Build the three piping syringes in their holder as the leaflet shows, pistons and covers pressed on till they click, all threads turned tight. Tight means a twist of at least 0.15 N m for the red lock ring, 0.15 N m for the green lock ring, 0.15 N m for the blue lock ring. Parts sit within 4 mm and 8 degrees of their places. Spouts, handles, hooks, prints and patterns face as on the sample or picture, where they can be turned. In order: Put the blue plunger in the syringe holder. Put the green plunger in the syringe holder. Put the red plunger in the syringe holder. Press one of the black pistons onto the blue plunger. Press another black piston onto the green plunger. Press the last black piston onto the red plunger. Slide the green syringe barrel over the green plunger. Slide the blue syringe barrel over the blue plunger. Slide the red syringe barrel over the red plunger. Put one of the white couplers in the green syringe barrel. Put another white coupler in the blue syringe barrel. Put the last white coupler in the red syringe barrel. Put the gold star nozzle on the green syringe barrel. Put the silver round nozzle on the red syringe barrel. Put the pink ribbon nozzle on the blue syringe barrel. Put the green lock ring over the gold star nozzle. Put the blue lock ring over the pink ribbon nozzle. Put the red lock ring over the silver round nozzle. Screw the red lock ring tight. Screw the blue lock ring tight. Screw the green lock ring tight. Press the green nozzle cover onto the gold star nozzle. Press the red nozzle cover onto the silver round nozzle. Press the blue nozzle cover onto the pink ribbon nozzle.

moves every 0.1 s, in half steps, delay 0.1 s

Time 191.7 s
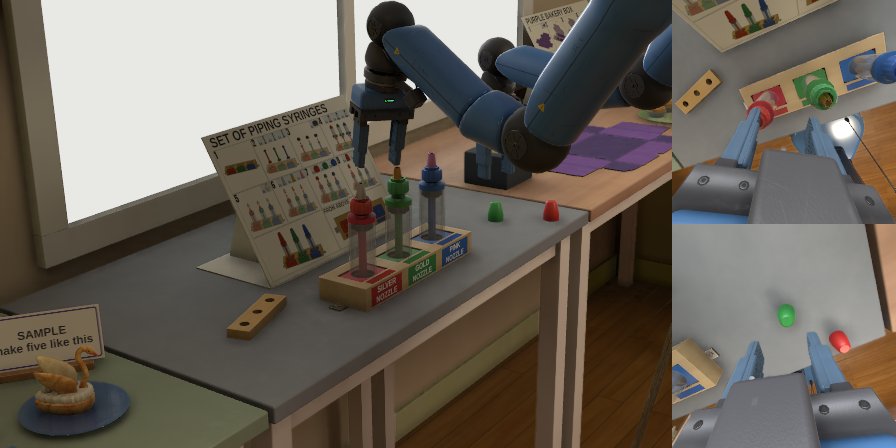C519 R576656750501600499573500568053e630593693 L514621669489599511584503554053e568596608

R500544502502484502500 L509500514512386484500
R500518500502496500500 L509500514509386486500
R500504498 L512500513509388486500
L513500513511388486500
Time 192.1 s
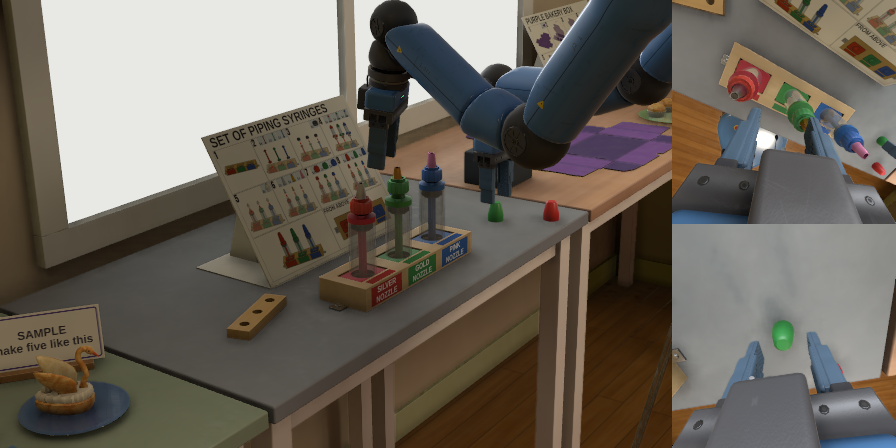C519 R576664751500600500564500576053e630593694 L516621672490599511523492597053e568595609

L512500513509386486500
L512500513509386486500
L512502513509386486500
L510502512507386485500
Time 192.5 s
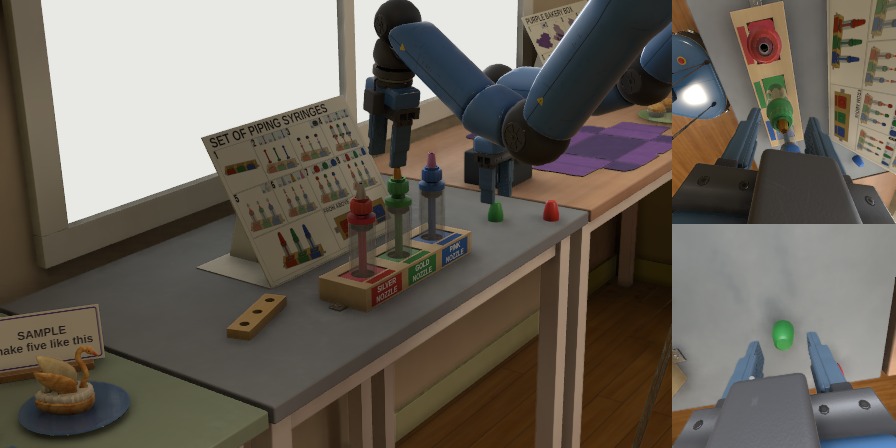C519 R576664750500600500565500576053e630593693 L518621675492599510440487579053e568594611

L509502514507386487500
L511504515507386487500
L513508513505394489500
L513512513500410490500
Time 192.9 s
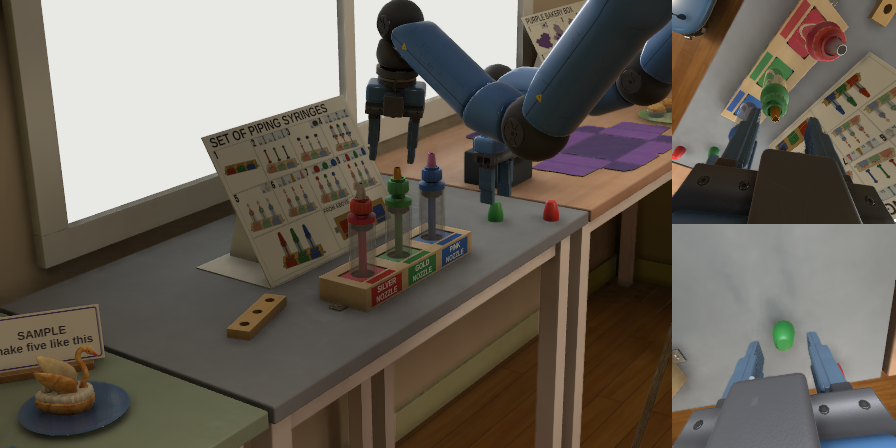C519 R576664750500600500565500576053e630593693 L521622679494599509400494494053e569593614

L510522510496436489500
L505540505490468490500
L502552500488492491500
L500548500
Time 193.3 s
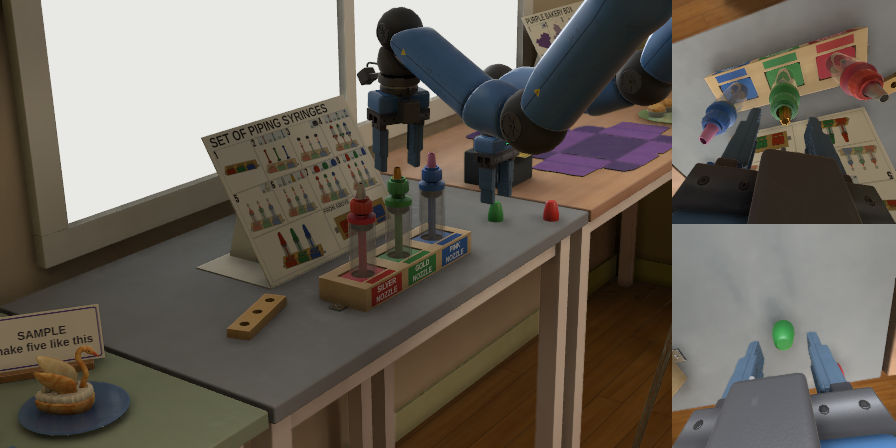C519 R576664750500600500565500576053e630593693 L523628680498600503410500456053e568591616

L500534500
L500516498
hold
hold
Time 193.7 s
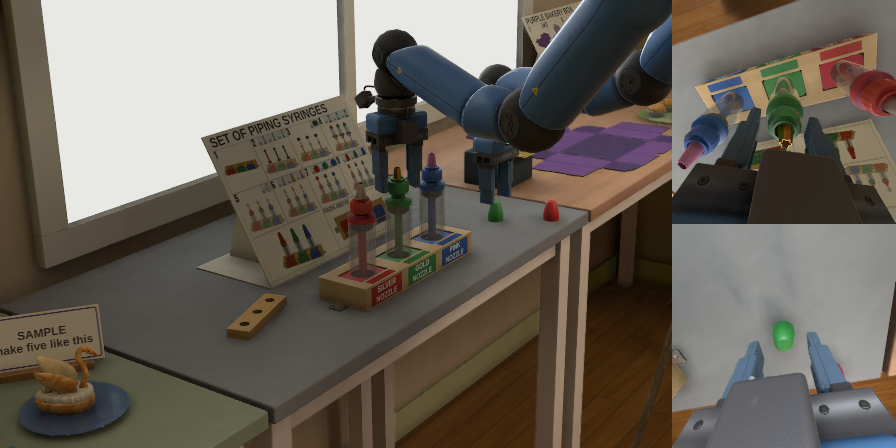C519 R576664750500600500565500576053e630593693 L523636681500600500410500457053e568591616

hold
L501500496
L503500495500500500460
L503500497500498500460
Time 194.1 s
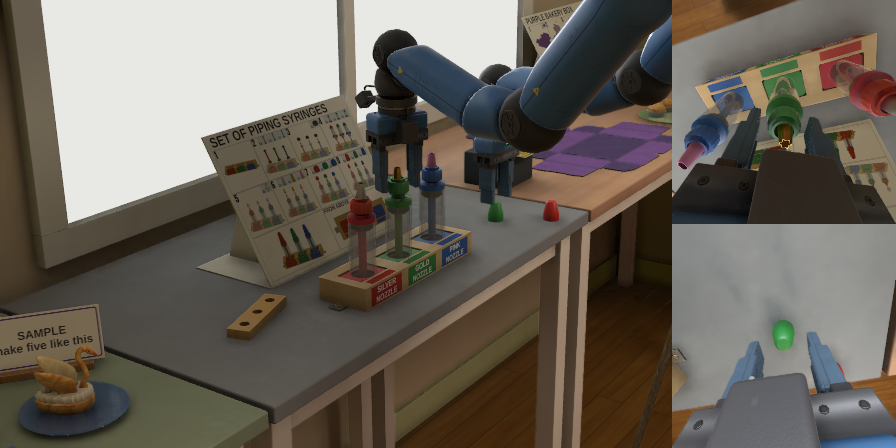C519 R576664750500600500565500576053e630593693 L523636680500600500410500457053e568591616

L500500498500500500460
L500500498500500500460
L500500500500500500490
L500500500500500500490
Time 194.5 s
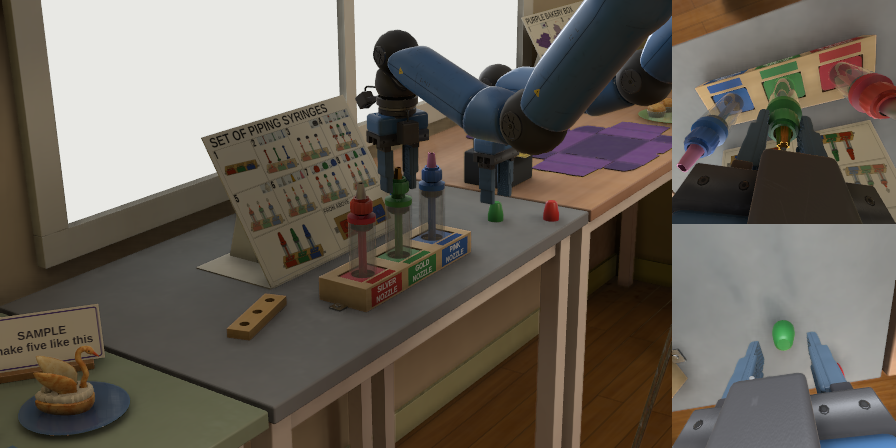C519 R576664750500600500565500576053e630593693 L523636680500600500410500456035e568592615

L500500500500508500490
L500502500500546500500
L500504500500588500500
L502504500500608500500
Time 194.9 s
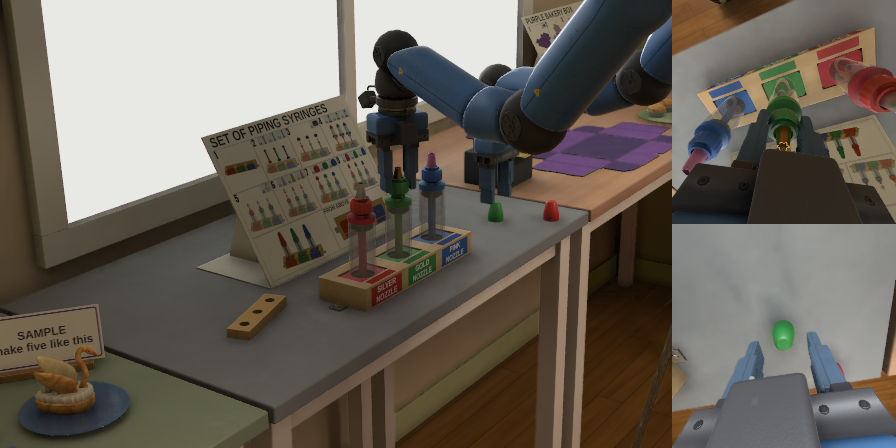C519 R576664750500600500565500576053e630593693 L523636680500600500404500470035e568592616

L502504500500612500500
L500504500500612500500
L500504498500612500500
L502504498500612500500
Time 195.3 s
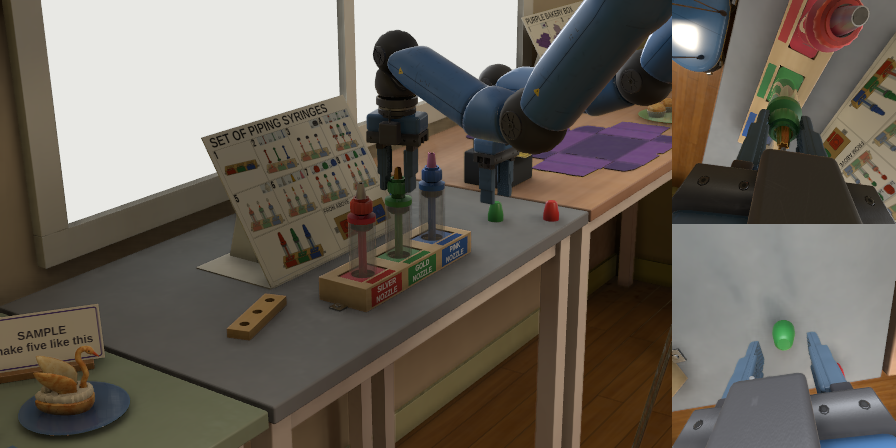C519 R576664750500600500565500576053e630593693 L523636680500600500414500551035e568591616

L502504498500612500500
L502504500500612500500
L502504500500612500500
L502504498500612498500
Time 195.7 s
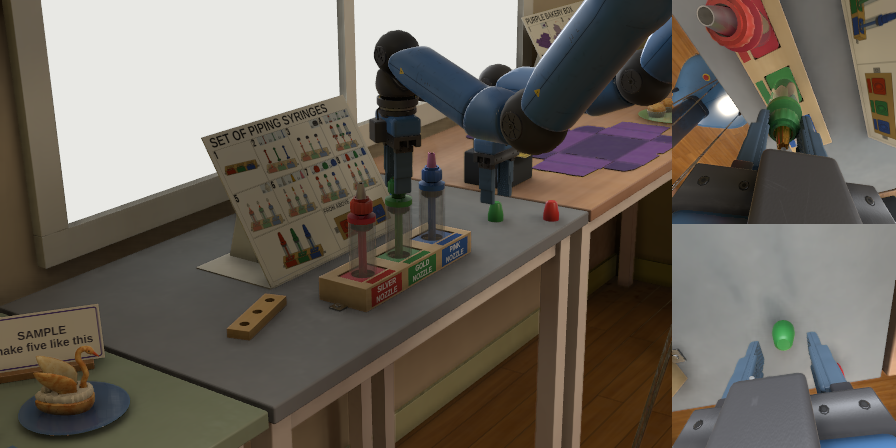C519 R576664750500600500565500576053e630593693 L523636680499600500492500600035e568592616

L502504498500612498500
L500504498500612500500
L500504500500612500500
L500504500500612500500
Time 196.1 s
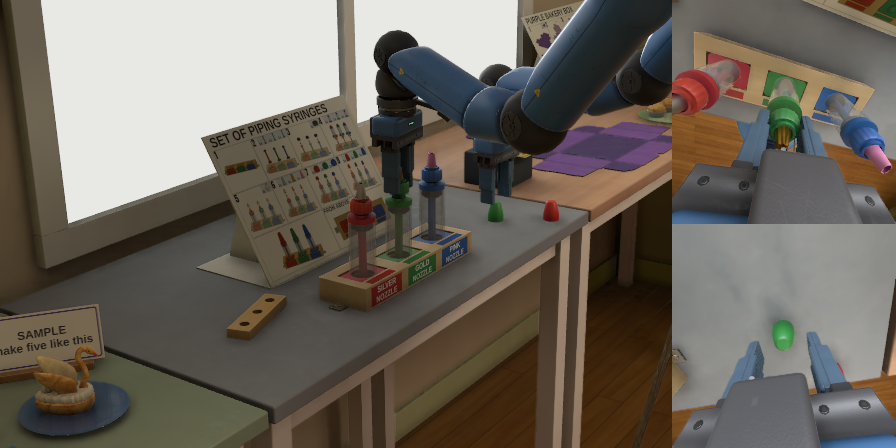C519 R576664750500600500565500576053e630593693 L523636680500600500561500579035e568592615

L500504498500614500500
L500504498500612500500
L500504498500612500500
L502504498500612500500
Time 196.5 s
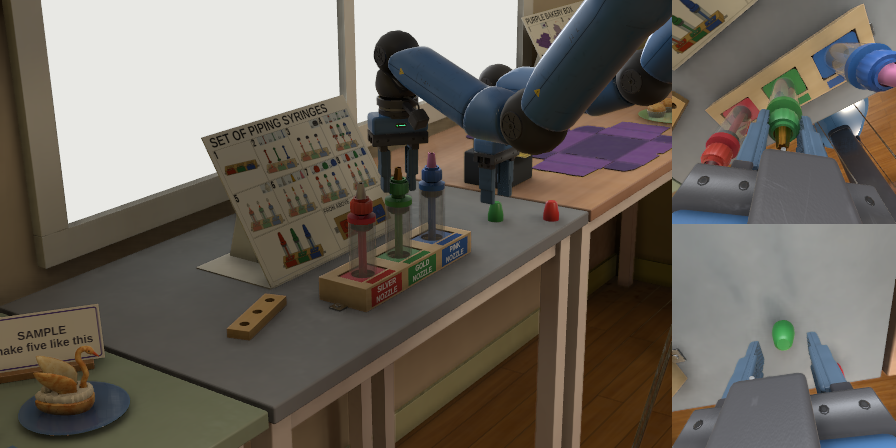C519 R576664750500600500565500576053e630593693 L523636680500600500600500495035e568592615

L502504498500612498500
L500504498500612498500
L500504498500612500500
L502504498500612500500
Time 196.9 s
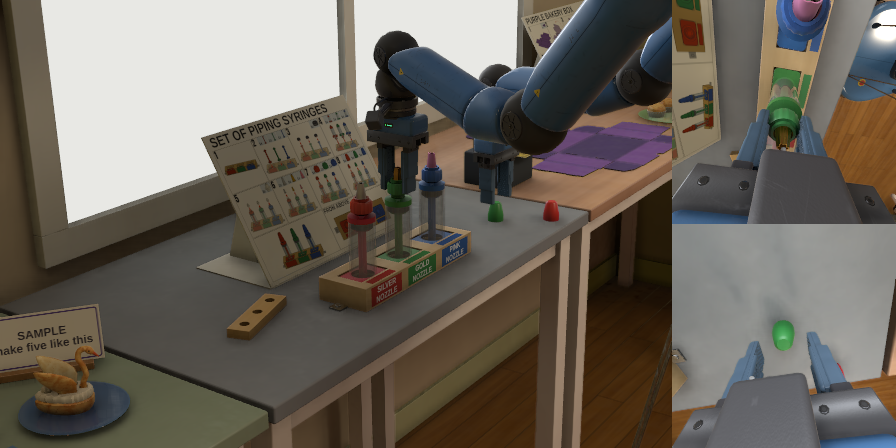C519 R576664750500600500565500576053e630593693 L523636680500600501570501429035e568592615

L502504498498612500500
L500504498498612500500
L500504498500612500500
L500504498500612500500
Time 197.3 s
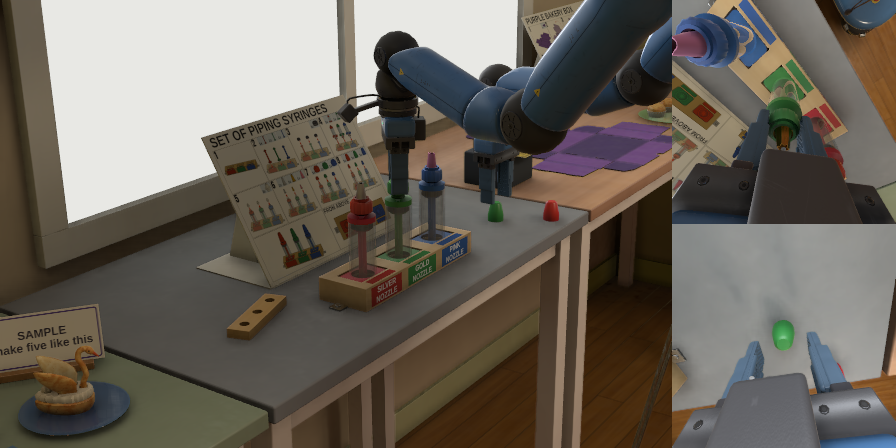C519 R576664750500600500565500576053e630593693 L523636680500600500493500400035e568592616

L500504498500604500500
L500504498500564500500
L500504498498522500500
hold
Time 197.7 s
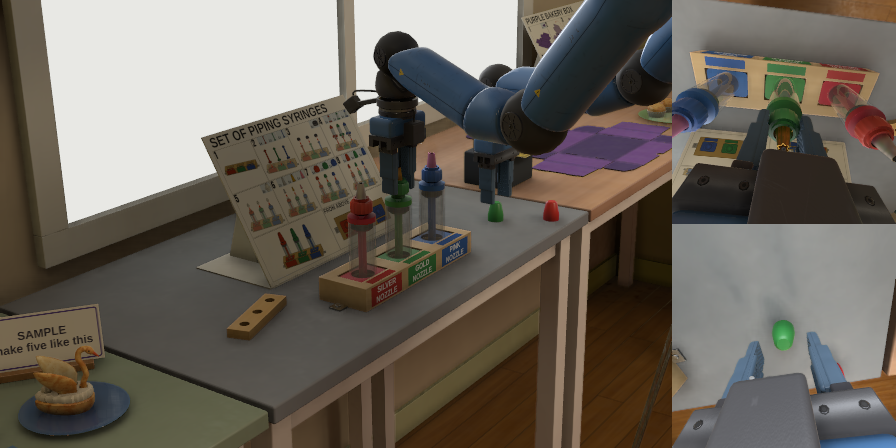C519 R576664750500600500565500576053e630593693 L523636680500600500430500429035e568592615

hold
L500500500500500500500
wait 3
L500500500500500500510
hold
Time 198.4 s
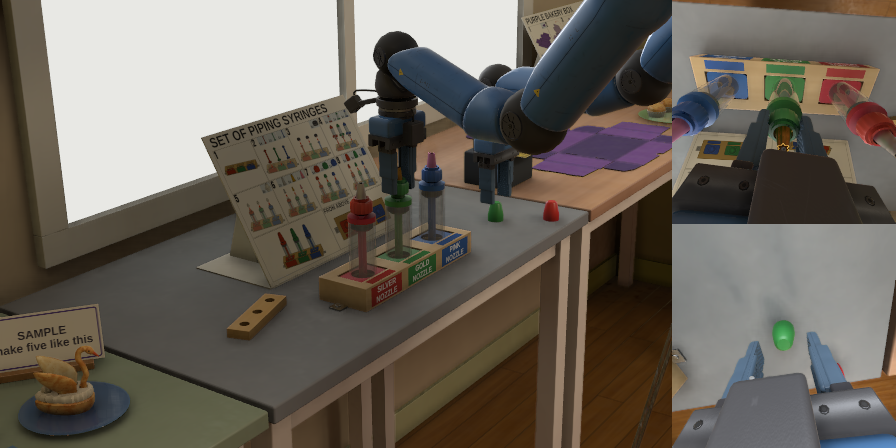C519 R576664750500600500565500576053e630593693 L523636680500600500429500429035e568592615

hold
hold
L500500500500496500500
L500500498500462500500
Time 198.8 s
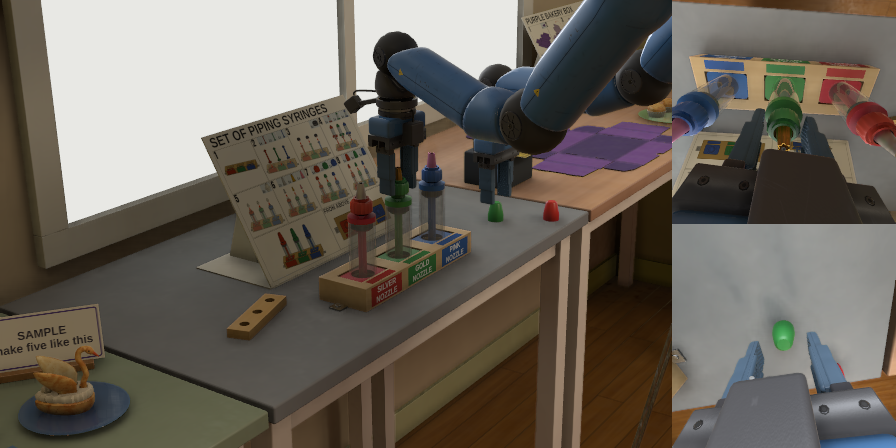C519 R576664750500600500565500576053e630593693 L523636680500600500430500429045e568592616

L500502498500418500500
L500502498500396500500
L502500500500390500500
L500500500500388500500
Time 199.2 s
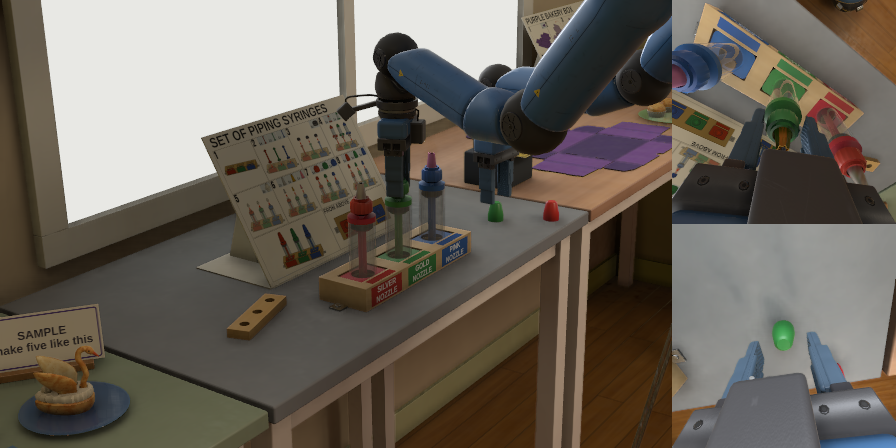C519 R576664750500600500565500576053e630593693 L523637680500600500484500401045e568592615

L500500500500388500500
L500498500500388500500
L500498500500390500500
L500498500500390500500
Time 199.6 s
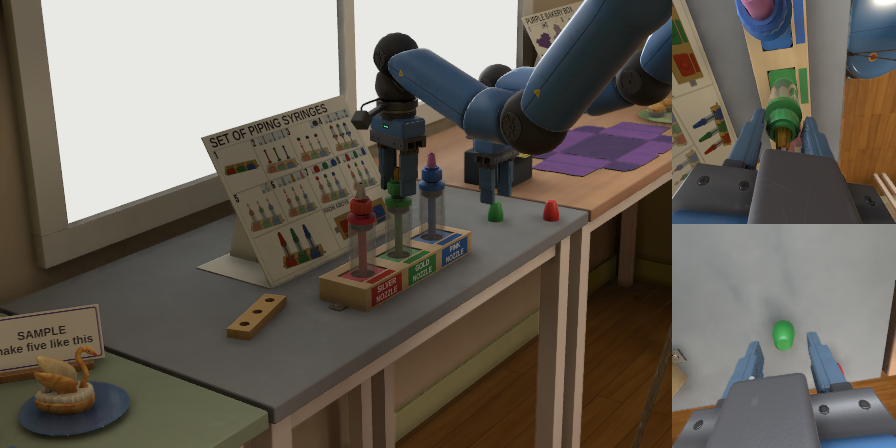C519 R576664750500600500565500576053e630593693 L523637680500600500572500430045e568592615

L500500498500388500500
L500500498500388500500
L500500500500390498500
L500498500500390498500
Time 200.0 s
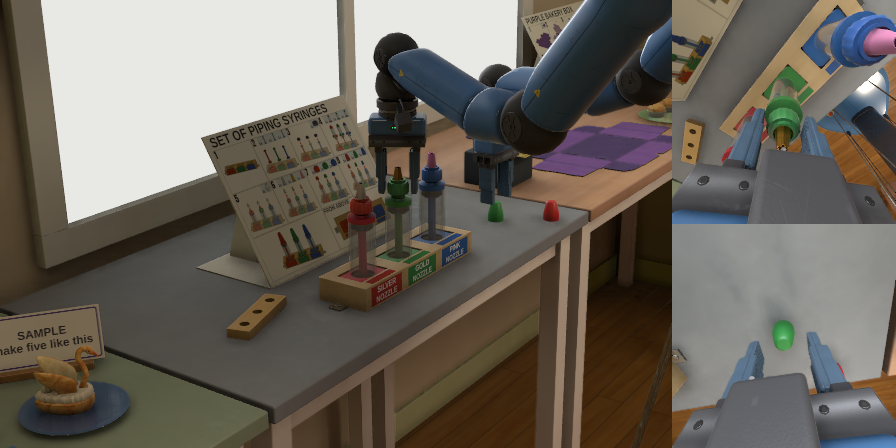C519 R576664750500600500565500576053e630593693 L523637680500600500600500508045e568592615

L500498500500388500500
L502500500500388500500
L502500498500390500500
L500498498500390500500
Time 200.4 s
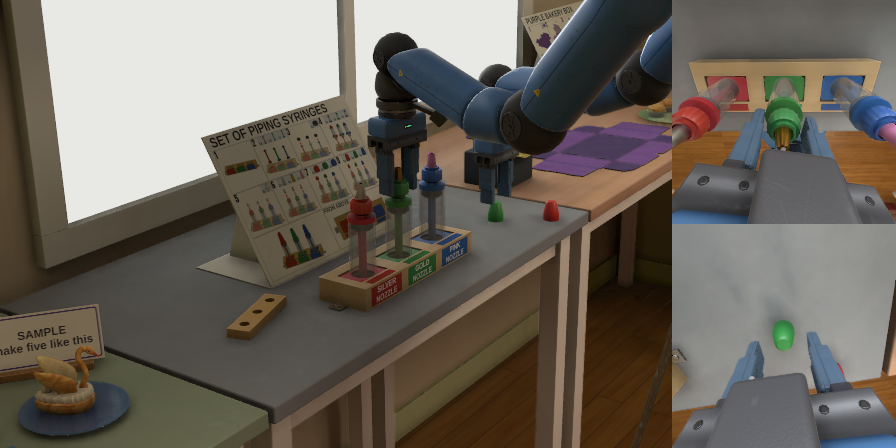C519 R576664750500600500565500576053e630593693 L523637680500600500568500573045e568592615

L500498500500388500500
L500500500500388500500
L500500500500390500500
L500500500500390500500
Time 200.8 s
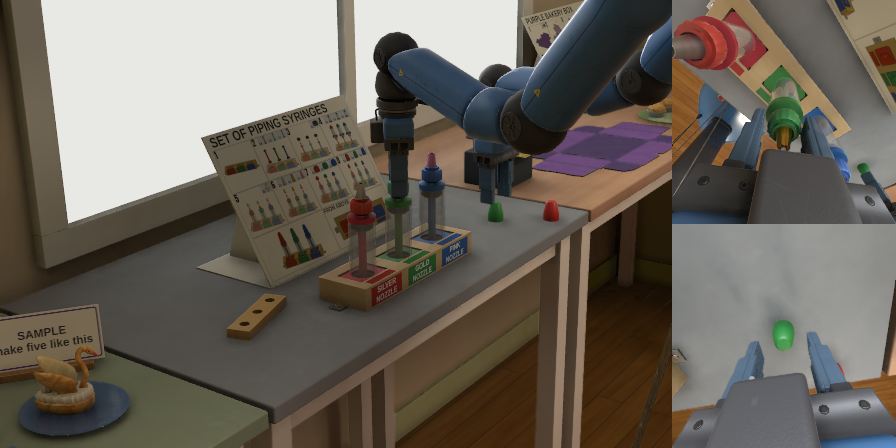C519 R576664750500600500565500576053e630593693 L523637680500600500480500598045e568592615

L500498500500388500500
L500498498500388500500
L500498498500388500500
L502500500500388500500
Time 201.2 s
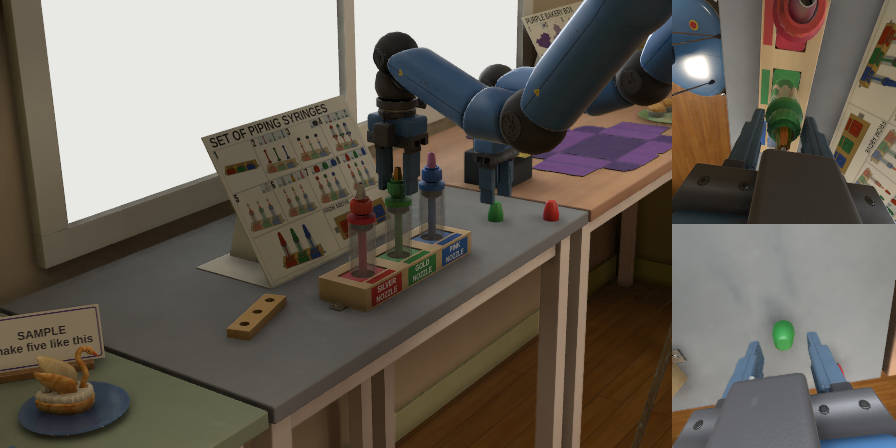C519 R576664750500600500565500576053e630593693 L523637680500600500418500558045e568592616

L502500500500390500500
L500500500500390500500
L500498500500392500460
L500498500500426500460
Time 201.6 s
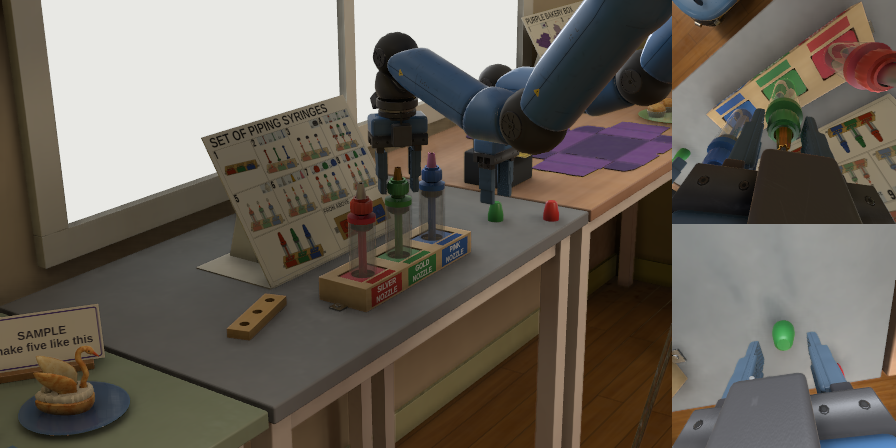C519 R576664750500600500565500576053e630593693 L523637680500600500403500477045e568592616

L500500498500472500460
L500500498
L500500500500500500463
hold
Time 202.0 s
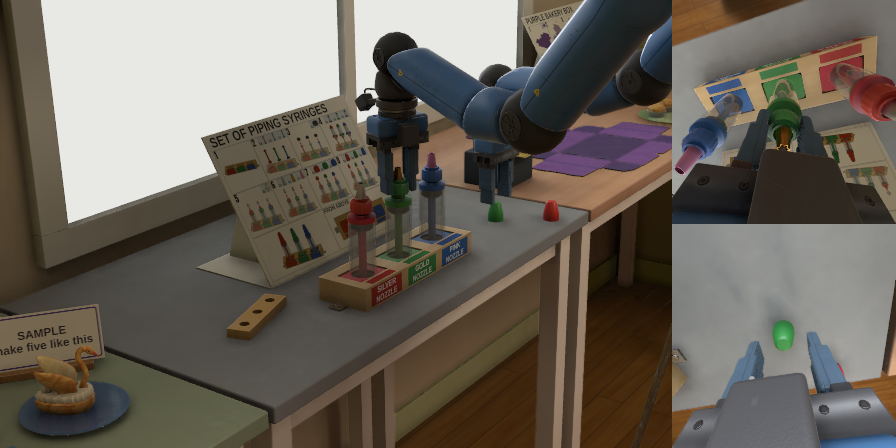C519 R576664750500600500565500576053e630593693 L523637680500600500410500456035e568592616

L500498500500504500500
L500500500502538500500
L500500500502582500500
L500500500500606500500
L502500500500612500500
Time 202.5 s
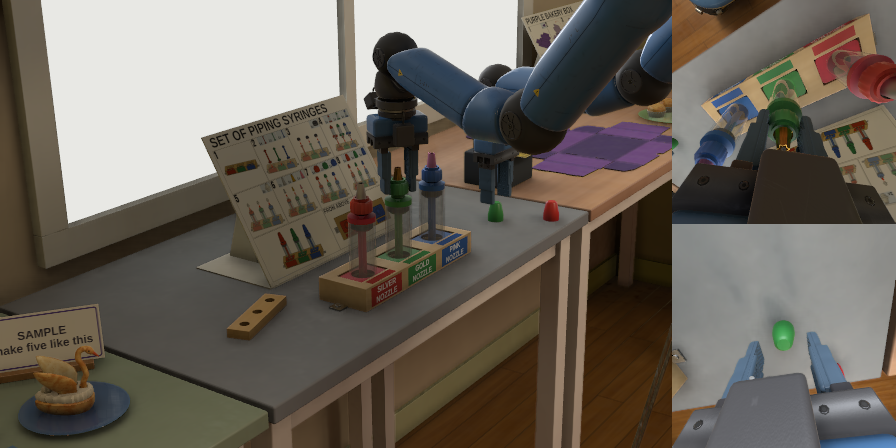C519 R576664750500600500565500576053e630593693 L523637680500600500400500496035e568592616

L502500500500610500500
L500500498500610500500
L500500498500612500500
L502500498500612500500
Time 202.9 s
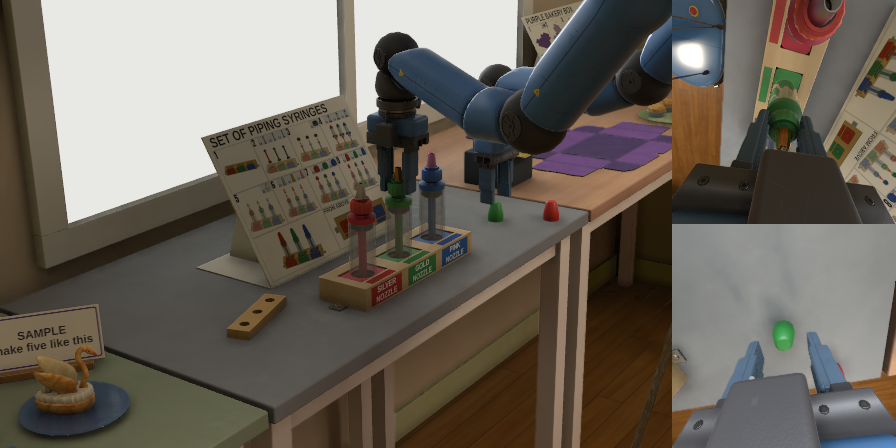C519 R576664750500600500565500576053e630593693 L523637680500600500431500572035e569592615

L502500498500612498500
L500500498498610498500
L500500500498610500500
L500500500500612500500
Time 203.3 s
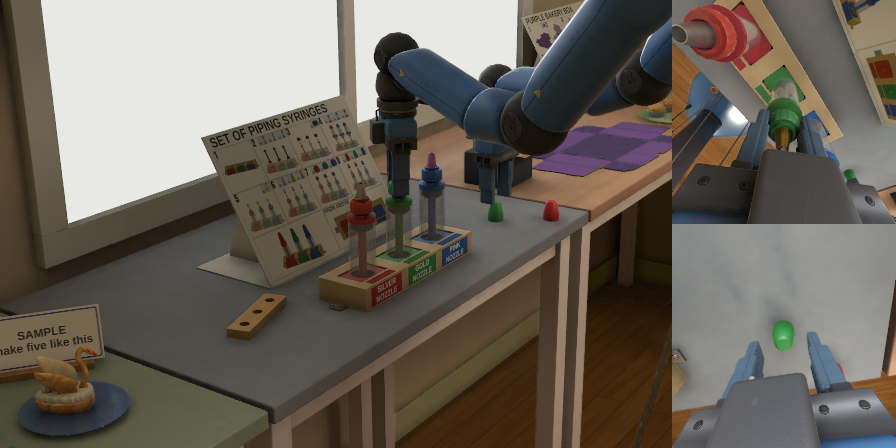C519 R576664750500600500565500576053e630593693 L523637680500600500498500600035e568592615

L500500498500612500500
L500500498500610500500
L502500498500610500500
L502500498498612500500
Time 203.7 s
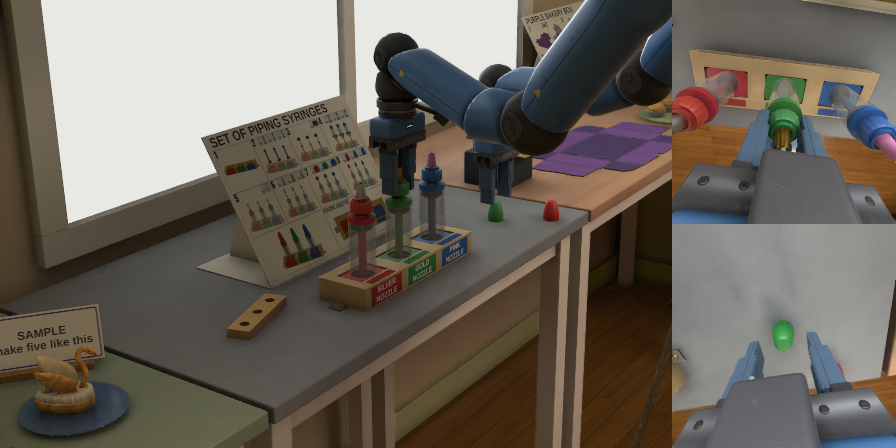C519 R576664750500600500565500576053e630593693 L523637680500600501574500567035e569592615

L500500500498612500500
L500500500498612500500
L500500498500610500500
L500500498500610500500
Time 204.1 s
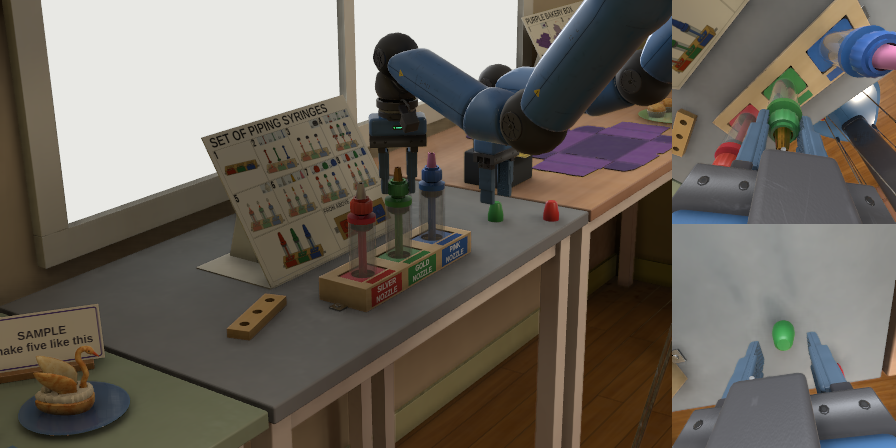C519 R576664750500600500565500576053e630593693 L523637680500600500599500488035e568592615

L500500498500612500500
L500500498500612500500
L500500498500612500500
L502500500500610500500
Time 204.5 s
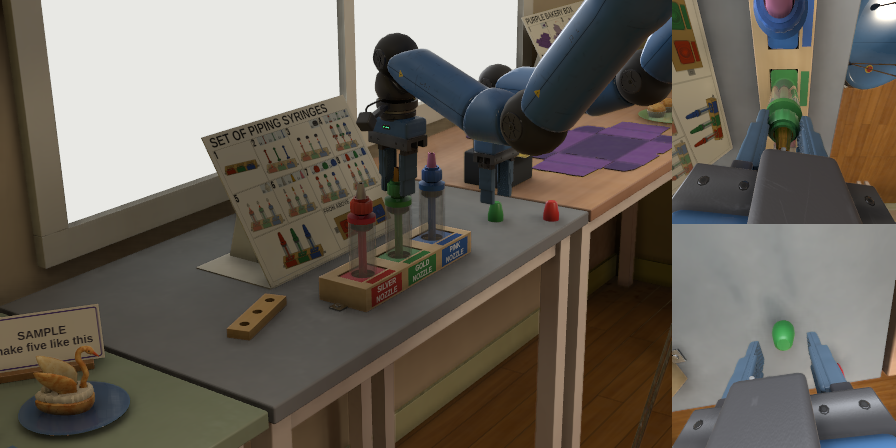C519 R576664750500600500565500576053e630593693 L523637680500600501557501418035e568592615

L502500500500610502500
L500500500500612500500
L500500498500612500500
L500500498500608500500
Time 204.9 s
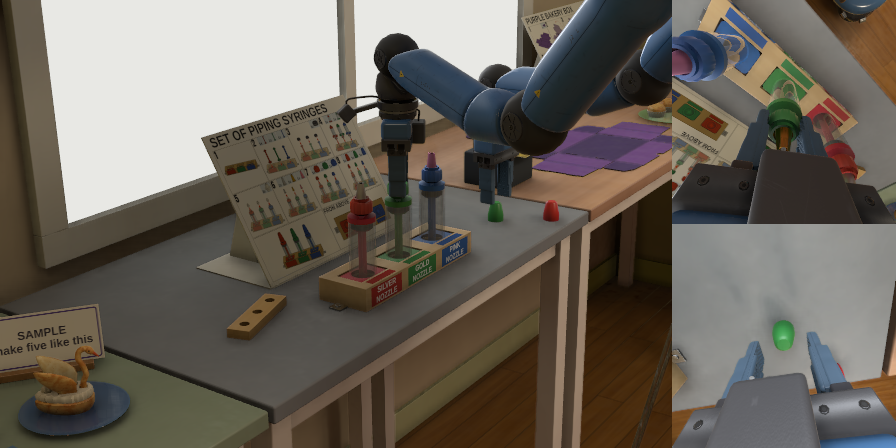C519 R576664750500600500565500576053e630593693 L523637680500600500476500403035e568592615

L500500500500574500500
L500500500498528500500
hold
L500500498500500500500
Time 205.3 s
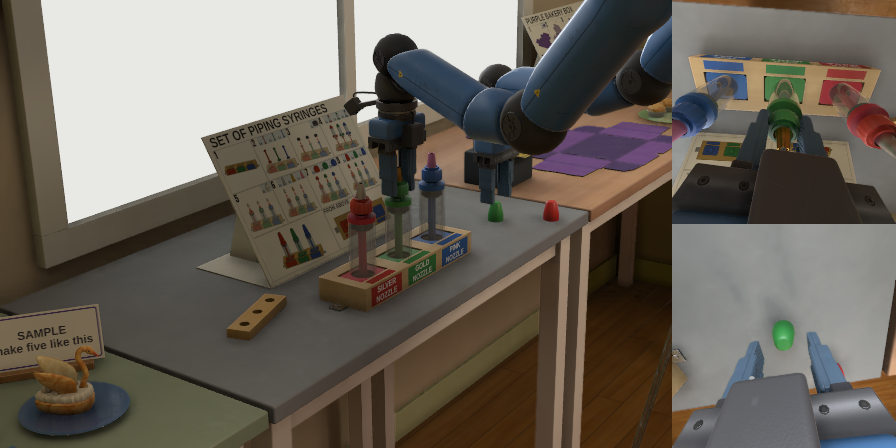C519 R576664750500600500565500576053e630593693 L523637680500600500429500429035e568592615

hold
hold
L500500500500500500510
hold
hold
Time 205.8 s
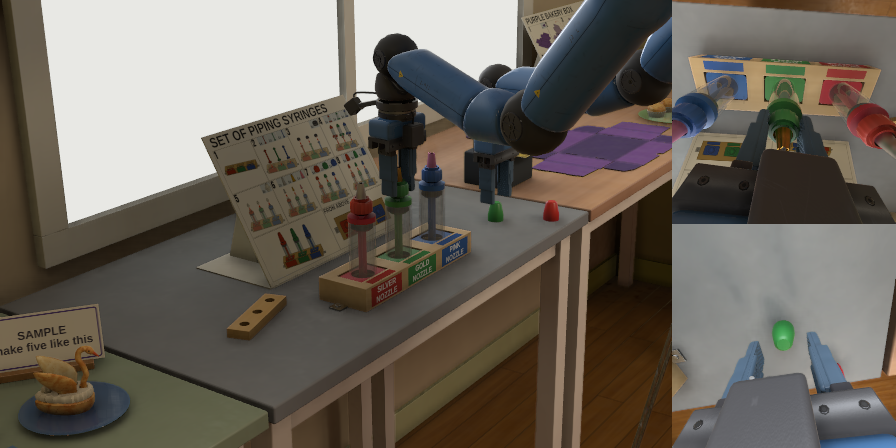C519 R576664750500600500565500576053e630593693 L523637680500600501429501429035e568592615

hold
L500498500500486500500
L502498500500444500500
L502500498500406500500
